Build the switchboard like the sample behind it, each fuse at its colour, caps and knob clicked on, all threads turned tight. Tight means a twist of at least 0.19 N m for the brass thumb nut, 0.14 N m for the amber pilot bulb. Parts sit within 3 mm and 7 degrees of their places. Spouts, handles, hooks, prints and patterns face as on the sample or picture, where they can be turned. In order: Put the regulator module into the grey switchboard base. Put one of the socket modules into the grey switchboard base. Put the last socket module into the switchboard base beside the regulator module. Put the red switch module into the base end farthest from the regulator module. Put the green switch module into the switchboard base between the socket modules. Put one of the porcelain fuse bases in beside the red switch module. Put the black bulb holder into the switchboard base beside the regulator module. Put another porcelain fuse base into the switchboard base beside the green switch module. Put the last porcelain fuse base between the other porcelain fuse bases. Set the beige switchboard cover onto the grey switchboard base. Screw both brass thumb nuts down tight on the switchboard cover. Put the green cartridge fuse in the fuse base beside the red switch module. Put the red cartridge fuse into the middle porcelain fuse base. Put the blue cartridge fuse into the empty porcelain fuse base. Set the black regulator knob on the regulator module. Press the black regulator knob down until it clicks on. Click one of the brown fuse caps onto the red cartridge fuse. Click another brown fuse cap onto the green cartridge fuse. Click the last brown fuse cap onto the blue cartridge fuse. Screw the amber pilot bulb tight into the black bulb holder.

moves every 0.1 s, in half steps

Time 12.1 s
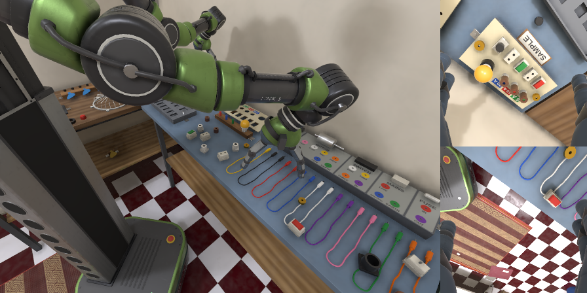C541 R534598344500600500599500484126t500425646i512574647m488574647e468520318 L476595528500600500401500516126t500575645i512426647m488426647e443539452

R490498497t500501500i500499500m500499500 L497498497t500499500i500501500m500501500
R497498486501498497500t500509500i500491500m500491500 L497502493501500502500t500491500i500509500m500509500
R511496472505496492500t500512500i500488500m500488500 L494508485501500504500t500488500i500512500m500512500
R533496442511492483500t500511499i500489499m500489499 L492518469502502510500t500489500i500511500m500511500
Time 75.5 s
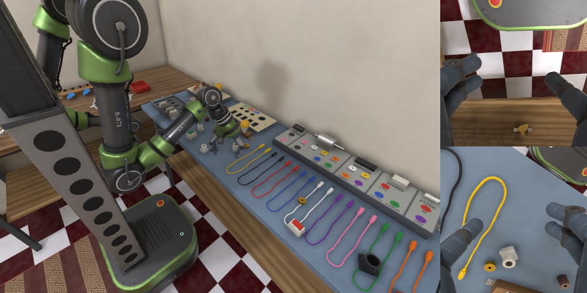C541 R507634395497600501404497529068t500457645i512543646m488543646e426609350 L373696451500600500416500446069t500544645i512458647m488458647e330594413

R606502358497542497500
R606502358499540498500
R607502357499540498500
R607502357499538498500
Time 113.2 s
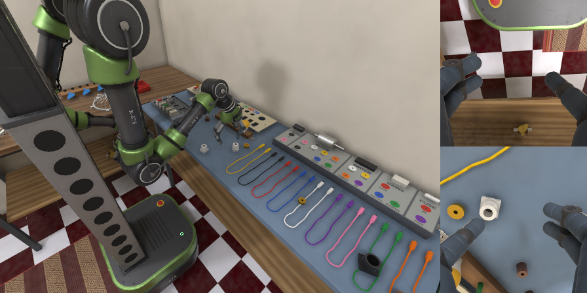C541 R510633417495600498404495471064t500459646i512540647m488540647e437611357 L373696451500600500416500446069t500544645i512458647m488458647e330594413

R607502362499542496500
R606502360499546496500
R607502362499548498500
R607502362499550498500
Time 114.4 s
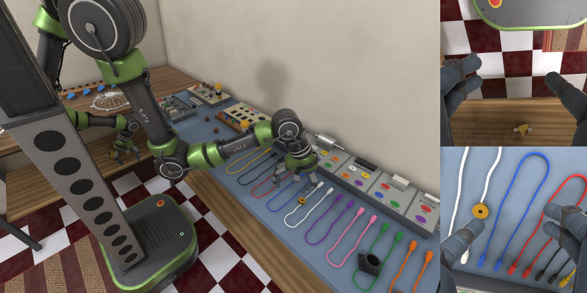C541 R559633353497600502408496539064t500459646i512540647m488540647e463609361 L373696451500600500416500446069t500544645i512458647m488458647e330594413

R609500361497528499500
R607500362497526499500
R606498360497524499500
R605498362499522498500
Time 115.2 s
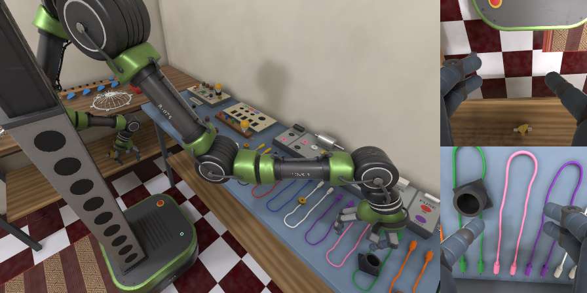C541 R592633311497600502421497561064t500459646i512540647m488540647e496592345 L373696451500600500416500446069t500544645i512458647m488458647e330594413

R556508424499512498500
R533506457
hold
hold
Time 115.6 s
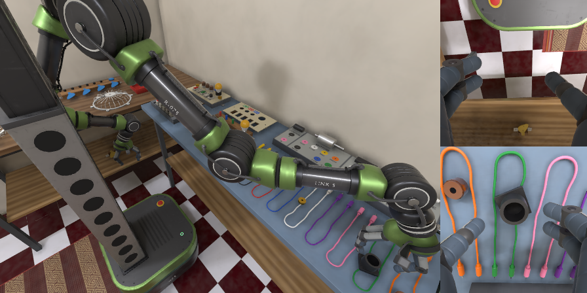C541 R599634302498600502424497565064t500459646i512540647m488540647e504584340 L373696451500600500416500446069t500544645i512458647m488458647e330594413

hold
hold
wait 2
R496500501
R495498504
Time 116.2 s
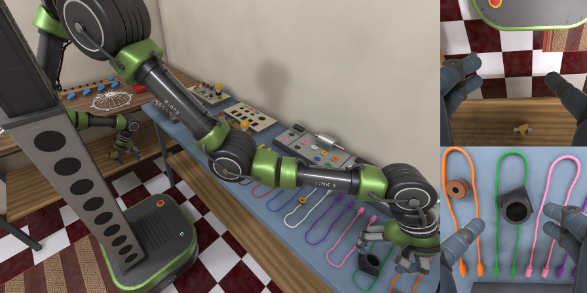C541 R600634301498600502424497565064t500459646i512540647m488540647e504584340 L373696451500600500416500446069t500544645i512458647m488458647e330594413

hold
R495498504
hold
hold
hold
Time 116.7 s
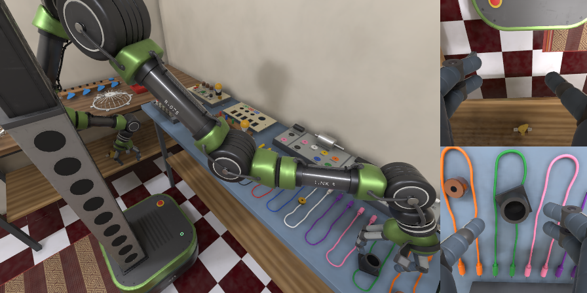C541 R600634302498600502424497565064t500459646i512540647m488540647e504584340 L373696451500600500416500446069t500544645i512458647m488458647e330594413

R494516500499498498500t500505500i500495500m500495500
R494534500499496498500
R492550501500494500500t500505500i500495500m500495500
R494552502t500505500i500495500m500495500
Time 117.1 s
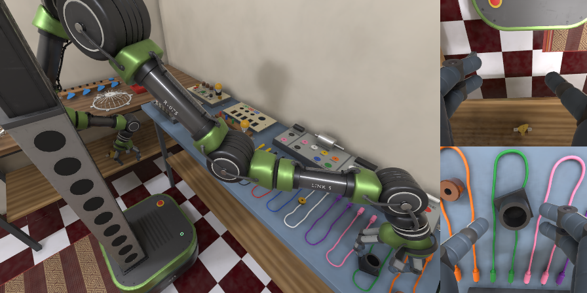C541 R599639302498600502423498563054t500464646i512535647m488535647e503585340 L373696451500600500416500446069t500544645i512458647m488458647e330594413

R496538501t500505500i500495500m500495500
Rt500505500i500494500m500495500
Rt500505500i500494500m500495500
Rt500505500i500494500m500495500
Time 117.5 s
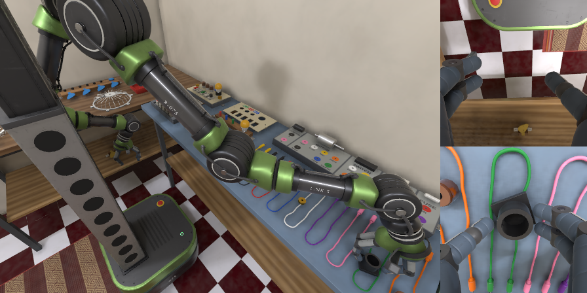C541 R599643302498600502422497563042t500470646i512529647m488530647e503585340 L373696451500600500416500446069t500544645i512458647m488458647e330594413

Rt500505500i500494500m500494500
Rt500505500i500494500m500494500
Rt500505500i500494500m500494500
Rt500505500i500494500m500494500
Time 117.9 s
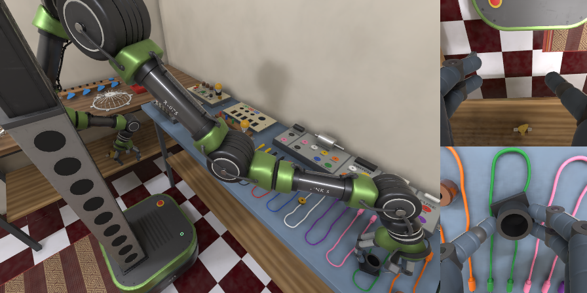C541 R599643302498600502422497563031t500475646i512523647m488523647e503585340 L373696451500600500416500446069t500544645i512458647m488458647e330594413

Rt500500499i500499500m500494500
Rt500504499i500496499m500497499
Rt500511497i500491497m500494498
R496500500t500514496i500490497m500493497
hold
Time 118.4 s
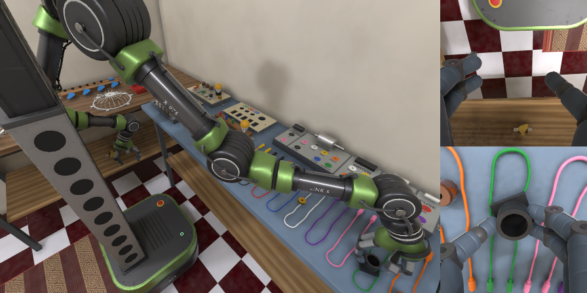C541 R599643302498600502422497563029t500476646i512522647m488522647e503585340 L373696451500600500416500446069t500544645i512458647m488458647e330594413

Ri500490497m500492497
hold
R494498500
hold
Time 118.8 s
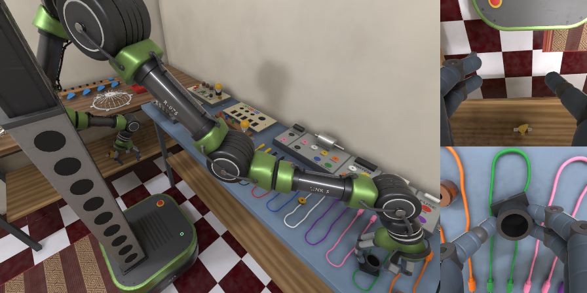C541 R599643302498600502422497563029t500476645i512522647m488522646e503585340 L373696451500600500416500446069t500544645i512458647m488458647e330594413

hold
hold
R493482503
R487464511
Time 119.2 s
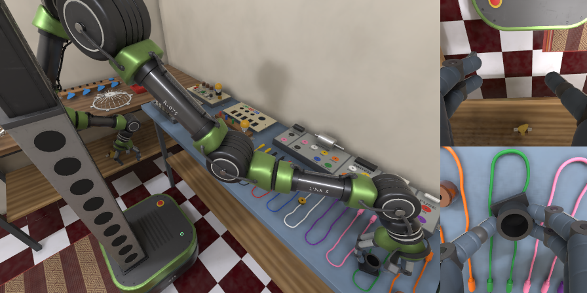C541 R599643302498600502422497563029t500476645i512522647m488522646e503585340 L373696451500600500416500446069t500544645i512458647m488458647e330594413

R471452535499496498500
R449452563500492500500
R425462594500488500500
R410472615500486500500t500513496i500488496m500491497
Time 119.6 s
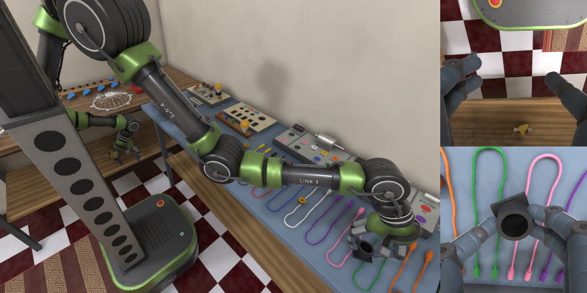C541 R593636310499600501420498560029t500476645i512522647m488522646e497592344 L373696451500600500416500446069t500544645i512458647m488458647e330594413

R399484627500482500500t500514495i500487496m500489497
R395490633500482500500t500516495i500486496m500488497
R393494634501482502500
R392496637501480502500i500486495
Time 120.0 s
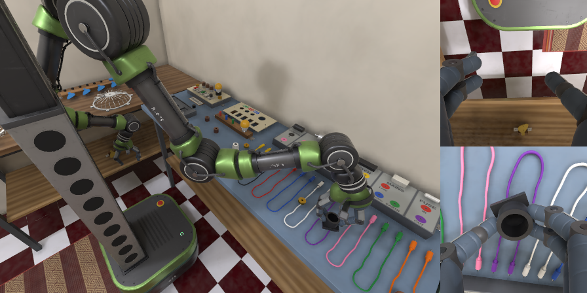C541 R578633330499600501415499553028t500477645i512522647m488522647e481602354 L373696451500600500416500446069t500544645i512458647m488458647e330594413

R394496636501480502500m500488496
R394496636501478502500
R393496634501478502500
R393498634501478502500
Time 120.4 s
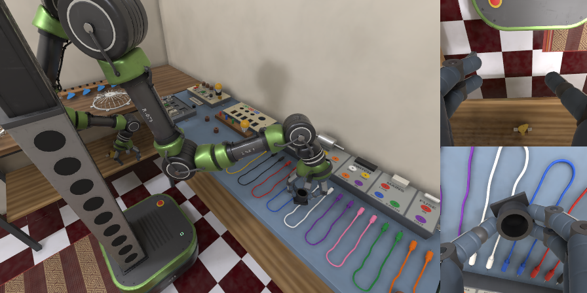C541 R562633351499600500410499543028t500476645i512522647m488521647e465608361 L373696451500600500416500446069t500544645i512458647m488458647e330594413

R393498634503478501500
R394498636503478501500
R394496636503476501500
R394498636501476502500
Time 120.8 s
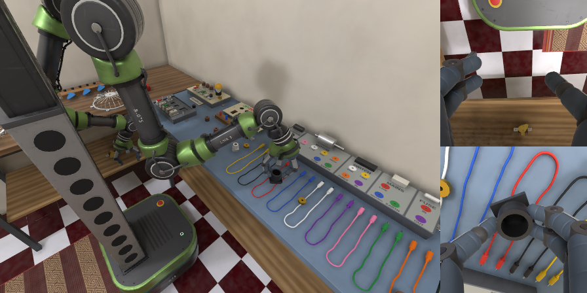C541 R546632372498600500405498532028t500476645i512522647m488521647e451611364 L373696451500600500416500446069t500544645i512458647m488458647e330594413

R393498634501476502500
R393498634501476502500
R395498633500474500500
R396498635502474499500
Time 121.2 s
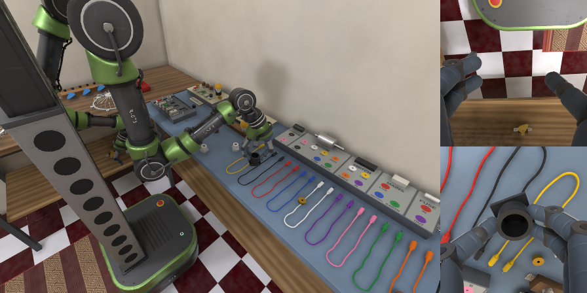C541 R530631393498600499402498519028t500476645i512522647m488521647e441611362 L373696451500600500416500446069t500544645i512458647m488458647e330594413

R396498635503474501500
R394498636503476501500
R394498636501476502500
R394498636501476502500
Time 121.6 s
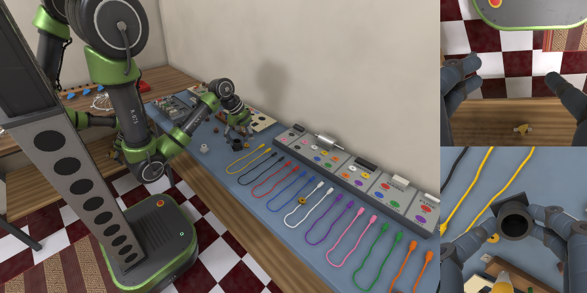C541 R514631414498600499400498506028t500476645i512522647m488521647e439611360 L373696451500600500416500446069t500544645i512458647m488458647e330594413

R395498638501474502500
R395498638503474501500
R395498638503476501500
R394496636503476501500
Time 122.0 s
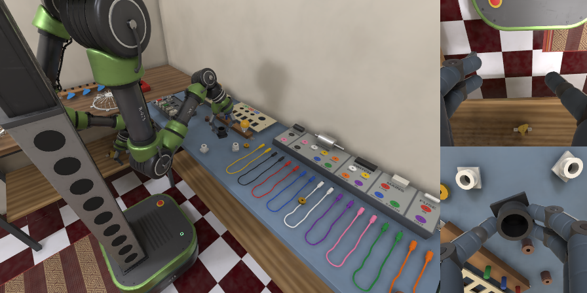C541 R498630435498600499400498492028t500476645i512522647m488521647e443611364 L373696451500600500416500446069t500544645i512458647m488458647e330594413

R392496637501478502500
R394496636501478502500
R393496638501478502500
R394496636501478502500
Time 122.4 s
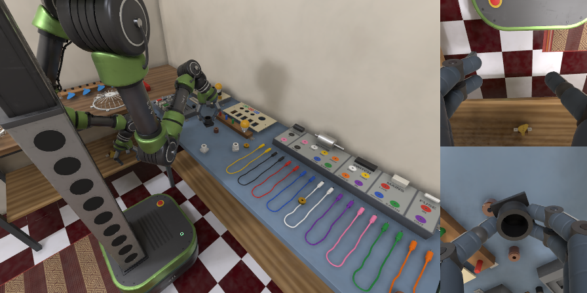C541 R482629456498600499402498480028t500476645i512522647m488521647e445610376 L373696451500600500416500446069t500544645i512458647m488458647e330594413

R394496636500478500500
R394496636502480499500
R396496635503482501500
R395496633503482501500
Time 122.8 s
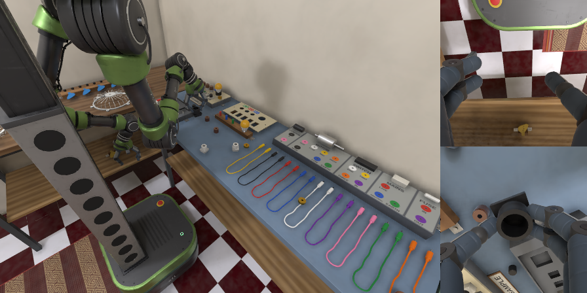C541 R466629478499600498405498470028t500476645i512522647m488521647e444606392 L373697451500600500416500446069t500544645i512458647m488458647e330594413

R397500632501482502500
R399504627501484502500
R416514608501488502500
R433522582503490501500
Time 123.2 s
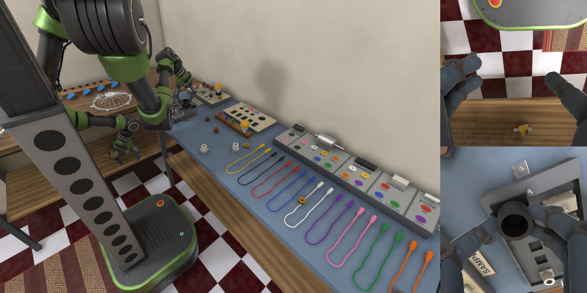C541 R451629498498600498408497461028t500476645i512522647m488521647e439599409 L372697451500600500416500446069t500544645i512458647m488458647e330594413

R459528548
R479528523
R492522507
R497518499
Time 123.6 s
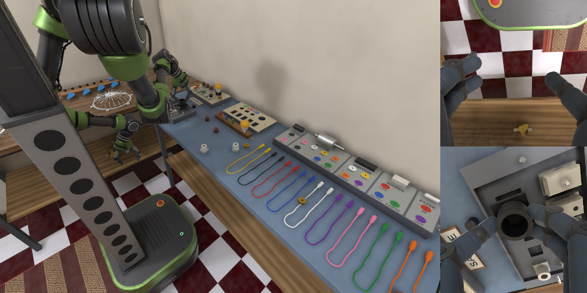C541 R446633505498600498409497459028t500476645i512522647m488521647e437596413 L372697451500600500416500446069t500544645i512458647m488458647e330594413

hold
R500508496
hold
hold
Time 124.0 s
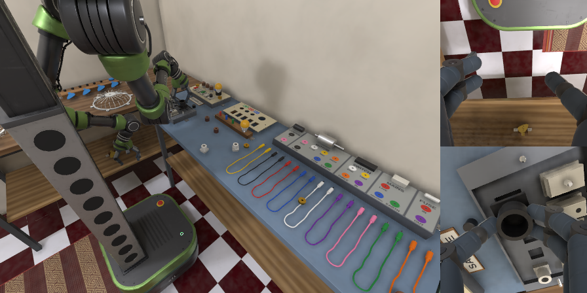C541 R446635505498600499409498459028t500476645i512522647m488521647e437597412 L372697451500600500416500446069t500544645i512458647m488458647e330594413

hold
R499500498
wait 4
R500500496
R504502494
hold
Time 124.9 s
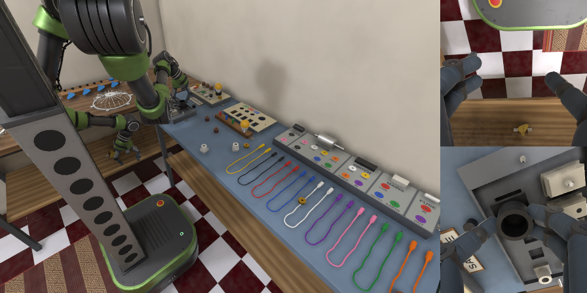C541 R446635505498600499409498459028t500476645i512522647m488521647e437597412 L372697451500600500416500446069t500544645i512458647m488458647e330594413

hold
R500500496
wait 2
R497506499
R498512501498500501500
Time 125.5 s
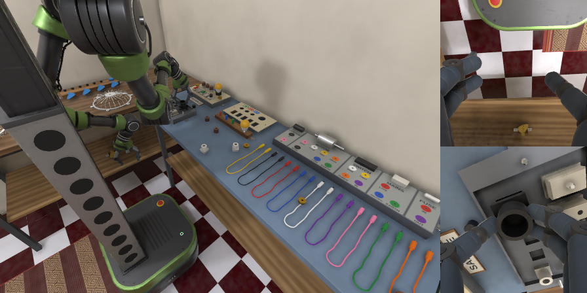C541 R446635504498600499409498459028t500476645i512522647m488521647e437597412 L372697451500600500416500446069t500544645i512458647m488458647e330594413

R498518501
R498522501
R499524498
R499522496
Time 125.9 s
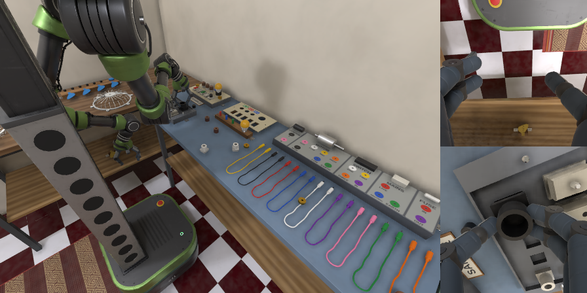C541 R446638505497600498409497459028t500476645i512522647m488521647e437597413 L372697451500600500416500446069t500544645i512458647m488458647e330594413

R500516496
hold
hold
hold
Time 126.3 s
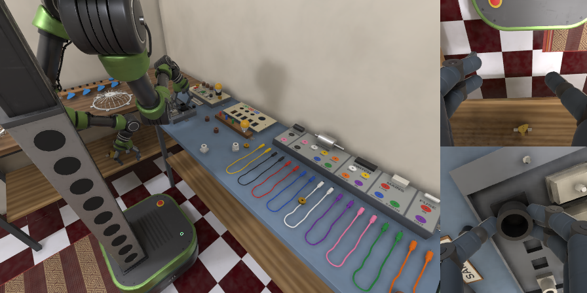C541 R446640505497600498409497459028t500476645i512522647m488521647e437597412 L372697451500600500416500446069t500544645i512458647m488458647e330594413

Rt500511497i500489497m500491497
Rt500504499i500496499m500497499
Rt500499500i500501500m500501500
Rt500498500i500502500m500502500
Rt500497500i500503500m500503500
Rt500496500i500504500m500504500
Rt500492500i500508500m500509500
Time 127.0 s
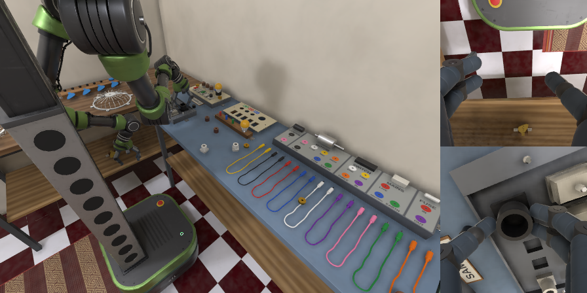C541 R446640505497600498409497459038t500472645i512527647m488526647e437597412 L372697451500600500416500446069t500544645i512458647m488458647e330594413

Rt500494500
Rm500505500
Rt500499500
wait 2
R499498496
R499484496
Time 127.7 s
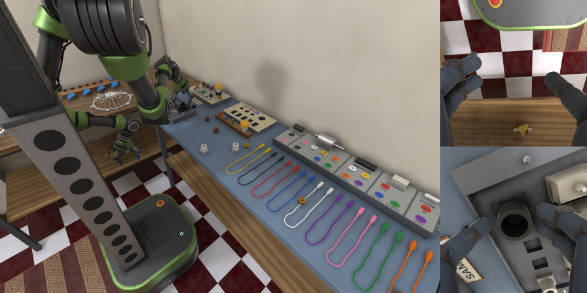C541 R446640505497600498409497459048t500467645i512533647m488532647e437597412 L372697451500600500416500446069t500544645i512458647m488458647e330594413

R500470496
R512458482501502502500
R529458463501506502500
R554468434500510500500
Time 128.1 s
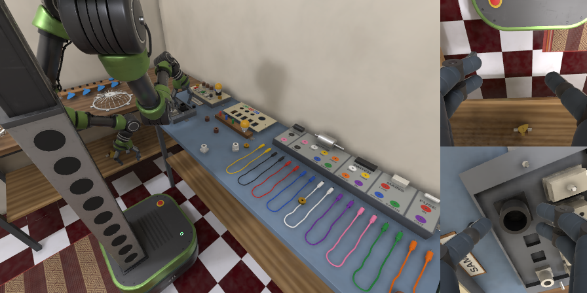C541 R448635503497600498409496460048t500467645i512533647m488532647e438597411 L372697451500600500416500446069t500544645i512458647m488458647e330594413

R576478408500512500500
R591488387500516500500
R600494377500518500500
R601498375499520498500
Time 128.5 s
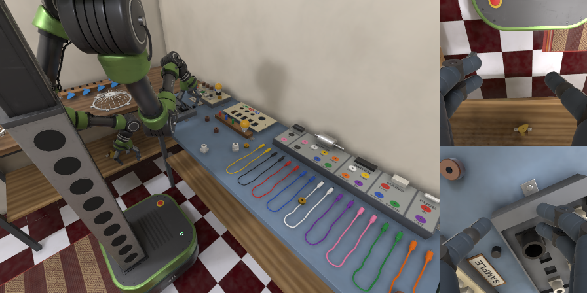C541 R460632488496600499406496467048t500467645i512533647m488532647e443603400 L373697451500600500416500446069t500544645i512458647m488458647e330594413

R603500374499522498500
R603502374499522498500
R603502374499522498500
R603502374499522498500
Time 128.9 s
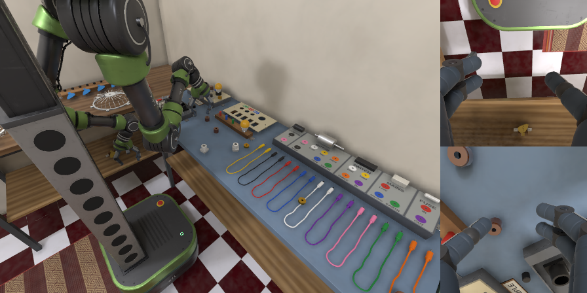C541 R477632469497600500402497478048t500467645i512533647m488532647e446608385 L373697451500600500416500446069t500544645i512458647m488458647e330594413

R603500374499524498500
R603502374499524498500
R603502374499522498500
R603502374499522498500
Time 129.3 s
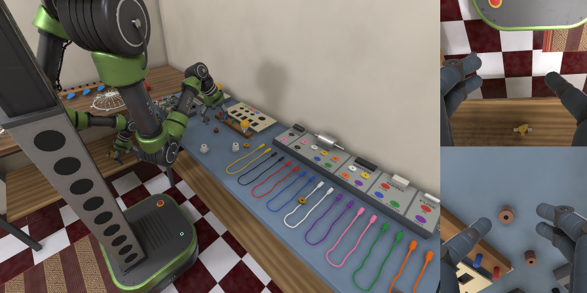C541 R493632450497600500401497490048t500467645i512533647m488532647e446611373 L373697451500600500416500446069t500544645i512458647m488458647e330594413

R603504374500520500500
R600508377499518498500
R593514386499516498500
R574522409497512499500
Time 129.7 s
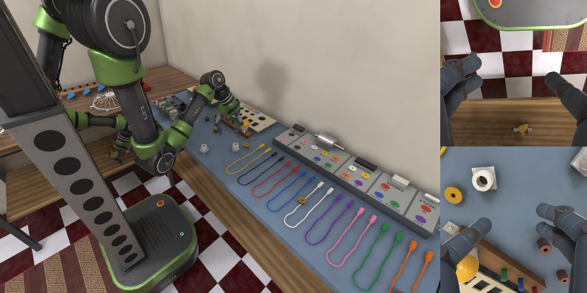C541 R509633431497600501400497501048t500467645i512533647m488532647e444611366 L373696451500600500416500446069t500544645i512458647m488458647e330594413

R552526435499510498500
R529522463
hold
R502506493
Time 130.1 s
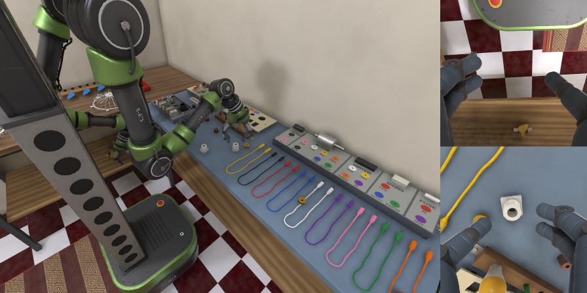C541 R516636423497600501400497505048t500467645i512533647m488532647e443611363 L373696451500600500416500446069t500544645i512458647m488458647e330594413

hold
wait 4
R498502501
hold
hold
